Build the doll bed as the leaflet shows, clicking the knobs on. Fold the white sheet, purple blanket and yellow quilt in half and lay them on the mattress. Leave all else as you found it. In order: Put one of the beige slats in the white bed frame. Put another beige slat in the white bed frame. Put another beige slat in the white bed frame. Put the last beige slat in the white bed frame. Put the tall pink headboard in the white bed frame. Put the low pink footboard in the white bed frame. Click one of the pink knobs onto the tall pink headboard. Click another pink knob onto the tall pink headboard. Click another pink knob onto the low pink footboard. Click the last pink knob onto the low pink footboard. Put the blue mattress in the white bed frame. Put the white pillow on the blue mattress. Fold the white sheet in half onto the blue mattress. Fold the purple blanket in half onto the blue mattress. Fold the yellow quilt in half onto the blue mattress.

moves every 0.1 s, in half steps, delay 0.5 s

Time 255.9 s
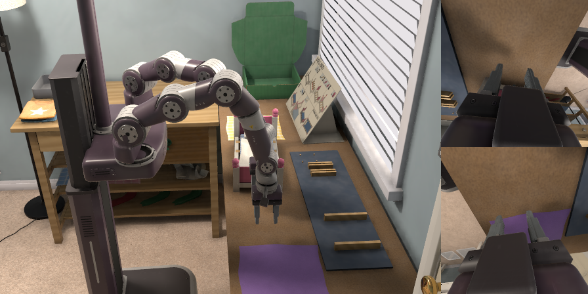C531 R526765572500600500600500500050e495645576 L528766617500600500400500501050e483661642

B504438502
B504439502
B504442501
L499498504 B504447501
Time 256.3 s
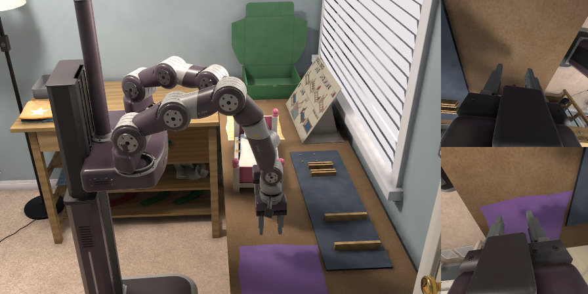C531 R529765555500600500600500500050e497646562 L530766601500600500400500500050e485661627

B503456501
B502466501
B502478501
B501490500
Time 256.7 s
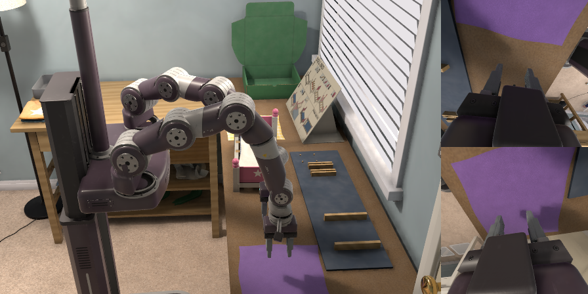C531 R533765529500600500600500501050e501646537 L534766574500600500400500500050e488661602

hold
hold
hold
hold
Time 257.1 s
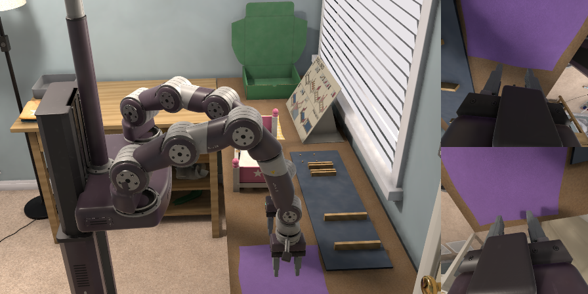C531 R536765512500600500600500501050e504645518 L537766557500600500400500500050e491661583

hold
hold
hold
R498504501 L498506501
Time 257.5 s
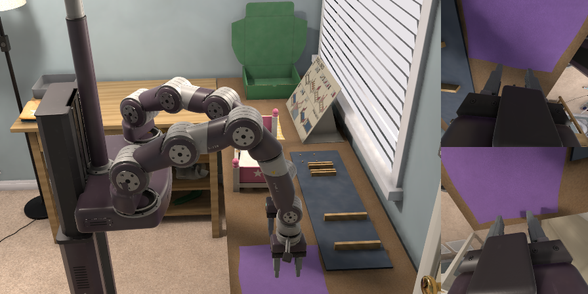C531 R536765511500600500600500501050e505645515 L537766557500600500400500500050e492660580

R496514499 L498514499
R496526499 L499526498
R497534497499502502500 L497534497
R497538497 L496540499
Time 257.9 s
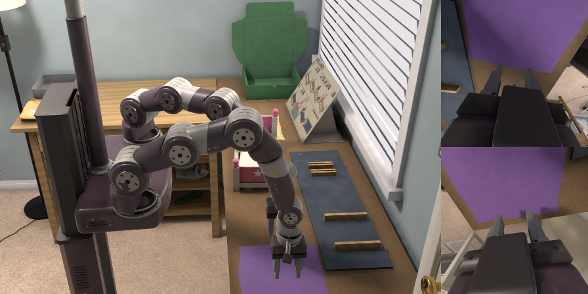C531 R536765511500600500600500501050e505646515 L537766556500600500400500500050e492661580

R496540499 L498540499499502498500
R494536498 L497536497
R494530498500502500500 L497530497
R496520499 L498522499
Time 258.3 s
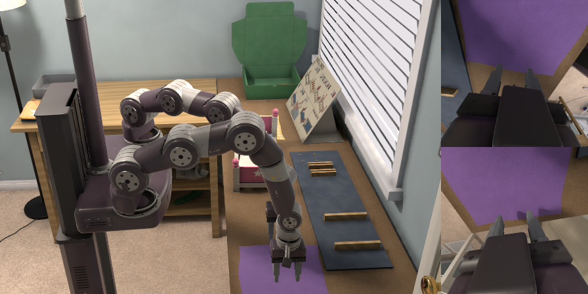C531 R536770510500600500600500501050e506648514 L537771556499600500400499500050e492664580

R498512499 L498512501
R498504501 L498504501
hold
hold
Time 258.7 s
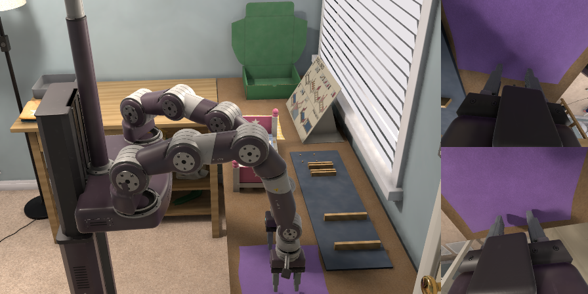C531 R535778509499600500600501500050e508656514 L537779555500600500400500501050e493671579

hold
R498500501
R498502501 L498502501
R498504501 L498504501
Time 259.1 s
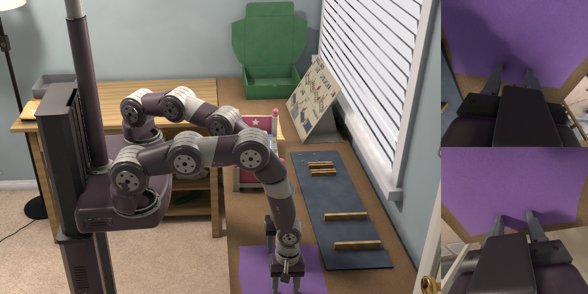C531 R535781509499600500600501499050e509660513 L537782555500600500400500501050e493675578

R499504502 L499504502
R499504502 L499504502
R499502502 L498506501
R499504502 L498506501
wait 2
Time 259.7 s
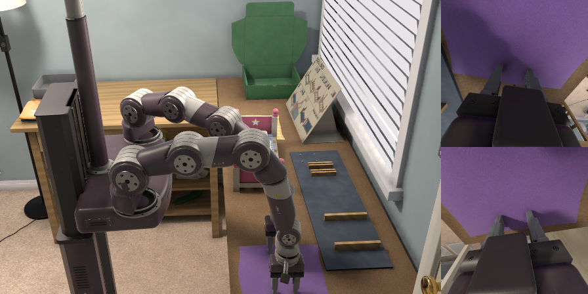C531 R535782509499600500600501499050e509660513 L536783555500600500400500501050e493675578

hold
hold
hold
hold
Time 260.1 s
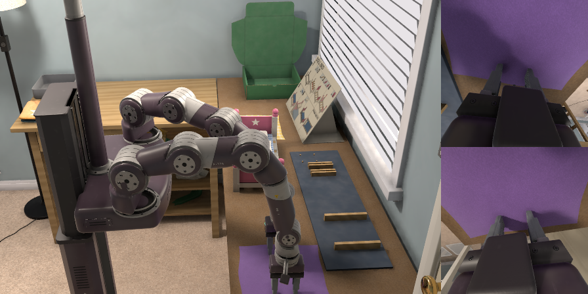C531 R535782509499600500600501499050e509661513 L537783555501600500400501501050e493676578

hold
L498504501
hold
R499504502500500500493 L498504501500500500493
hold
R498504501
hold
R498504501500498500496 L498504501500500500495
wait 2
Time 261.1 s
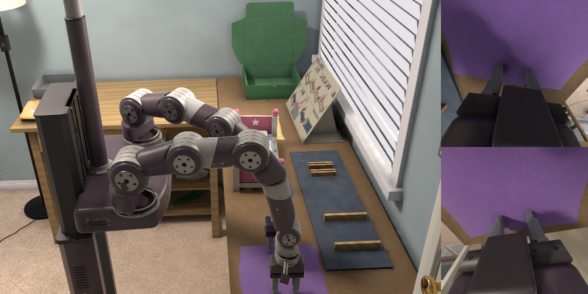C531 R535782509499600500600501499043e509661513 L537783555501600500400501501044e493677578

hold
R498502501500500500493 L496506501500500500495
R498504501
L497504503
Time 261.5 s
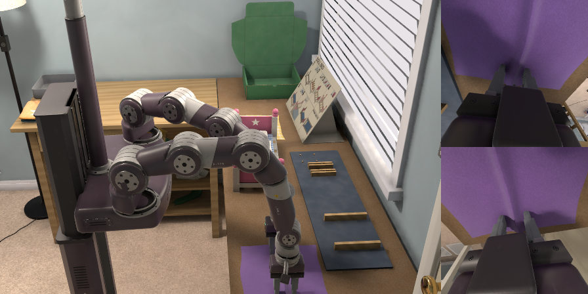C531 R535782509499600500600501499040e509661513 L537783555501600500400501500039e493677578

hold
R498504501500500500493 L498504501500500500491
L498504501500500500490
hold
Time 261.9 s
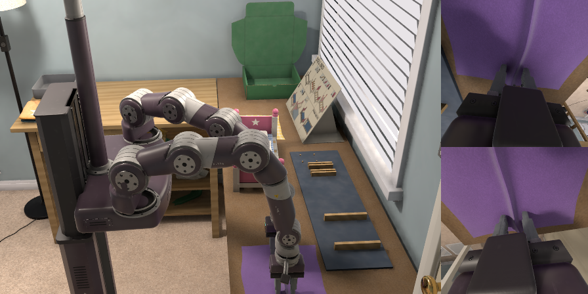C531 R535782509499600500600501499033e509661513 L537783555501600500400501500035e493676578

L497506503500500500503
R498504501500500500492 L497506503500500500495
L495504503
hold
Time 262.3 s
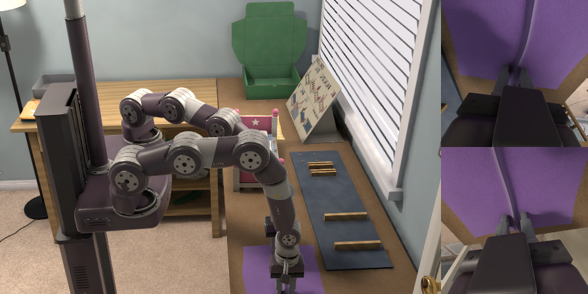C531 R535782509499600500600501499027e509661513 L537783555501600500400501500025e493676578

hold
L495506503500500500490
L498506501
R498504501500500500493 L498506501500500500494
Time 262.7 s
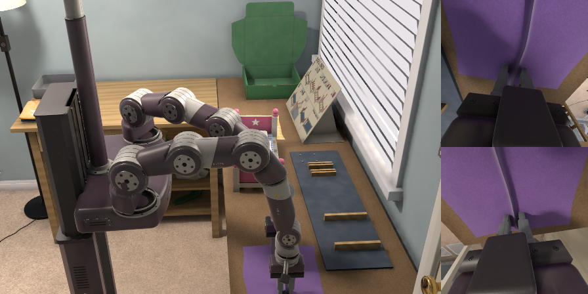C531 R535782509499600500600501499019e509661513 L537783555501600500400501500028e493677578

L498504501
hold
hold
R498504501500498500494 L498506501500502500495
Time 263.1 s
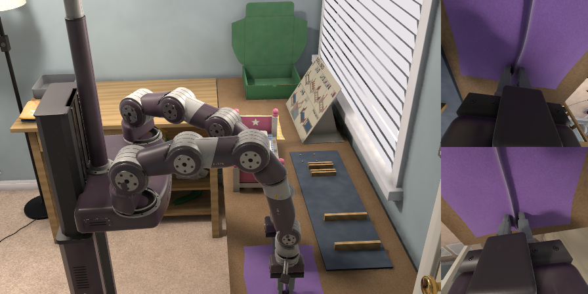C531 R535782509499600500600501499019e509661513 L537783555501600500400501500018e493676578

hold
R498504501500500500503 L497504503
hold
R498504501500500500495 L498504501500500500495
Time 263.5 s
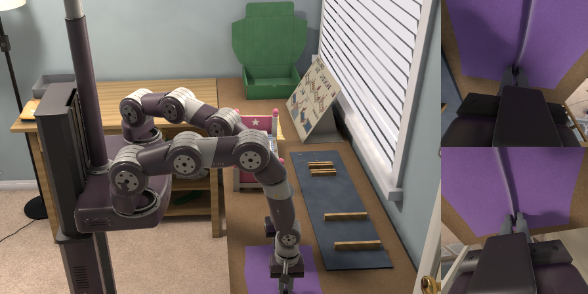C531 R535782509499600500600501499013e509661513 L537783555501600500400501500013e493676578

hold
L498506501
hold
L497504503
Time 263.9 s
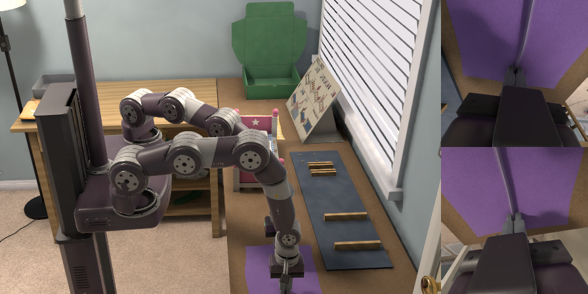C531 R535782509499600500600501499006e509661513 L537783555501600500400501501006e493676578

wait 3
R498498501 L498496501
R498486499501498498500 L498486501
R498470499 L498470501
R496456501501500496500 L495456503499498498500
R495450503 L495450503
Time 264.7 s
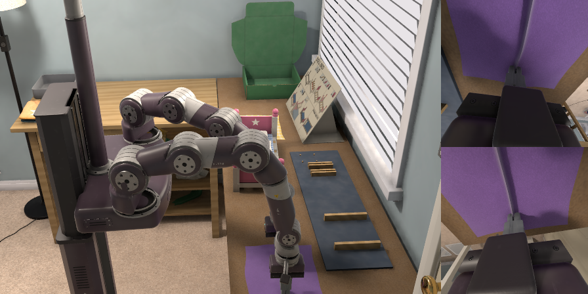C531 R535782509499600500600501499002e509661513 L537783555501600500400501501002e493676578

R498450501499500498500 L497450503501500498500
R500450500499500496500 L499450502501502496500
R499450502 L499450502501500496500
R498450501501500498500 L498450501501500496500
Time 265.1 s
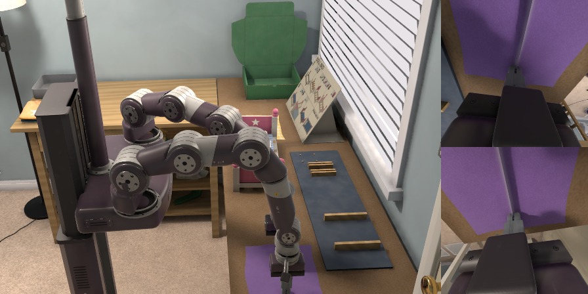C531 R535780509500600500600500500002e509658513 L537780554501600500400501501002e493673578

R498448501499500496500 L498450501
R498450501 L497450503501500498500
R499450502501500498500 L497450503501500496500
R500450506501500496500 L498452508501500496500
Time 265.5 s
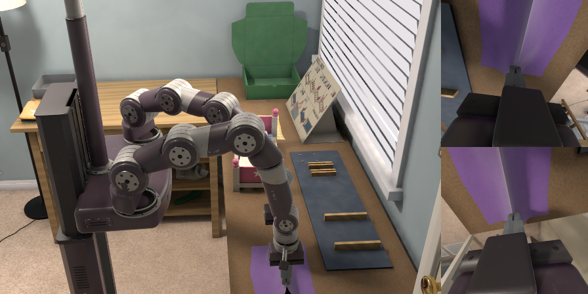C531 R535769509504600500600496500002e505648513 L537770555504600499400504500002e491662579

R497452510499500496500 L499454512499500496500
R497456518499500496500 L497454520499500496500
R499458527500500494500 L497458526502500494500
R500460531500500494500 L498460531502500494500
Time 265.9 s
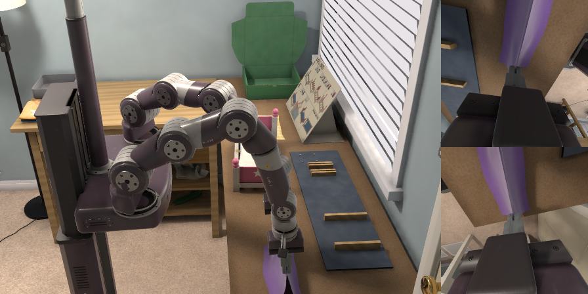C531 R535758509506600500600494500002e501638514 L537759555506600500400506500002e489653580

R499462533502500494500 L499462533500500494500
R497460532502500494500 L499462535500500494500
R497460534500500494500 L497462534502500494500
R497462534500500494500 L499462535502500494500
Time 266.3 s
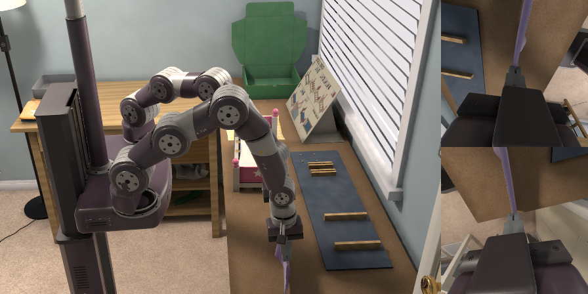C531 R535748511509600500600491500002e495630516 L536749557510600499400510500002e485644582

R499462535500500494500 L498462537502500494500
R498466537502500494500 L498468537500500494500
R500472539501500496500 L500474539
R501480544501500496500 L501480544501500498500
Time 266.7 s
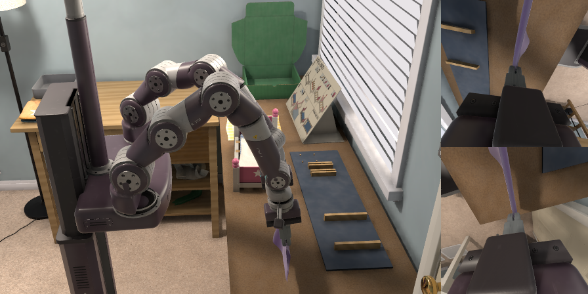C531 R535739518514599500599486500002e490623520 L537740563514599499401514501002e482636587

R501486548 L502486546501500498500
R501490550 L503490549
R503492551 L503492551501500498500
R503494551501500498500 L503492551
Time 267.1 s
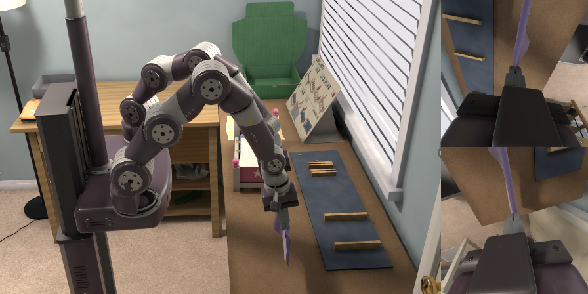C531 R535732526519598500598481500002e484618524 L537733571519598499402519501002e478629592

R501494550 L503492551501500498500
R501492550 L501492548
R503492551501500498500 L501492548501500498500
R501492550 L503492549
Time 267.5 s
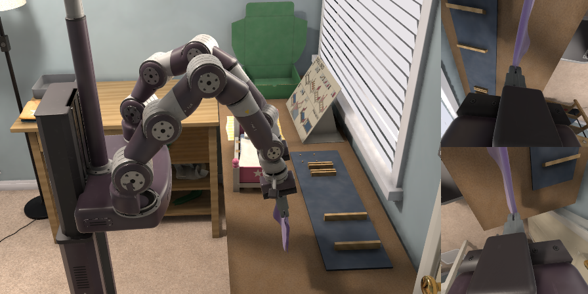C531 R536728535521598500598479500002e482617530 L538729581520598499402520501002e477625598

R501492550 L503494549
R501494550 L503492549501500498500
R503494551501500498500 L501492548
R501492548 L501492548
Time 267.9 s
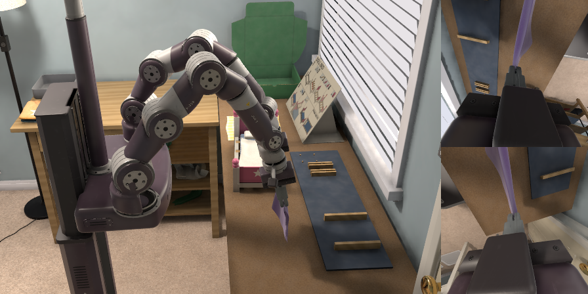C531 R537727546522598500598478500002e482617536 L539728592522598499402522501002e477623604

R501492548502500499500 L503492551502500499500
R501492548502500499500 L503492549
R501492548 L504492547502498499500
R501492548501500498500 L503492549503498497500
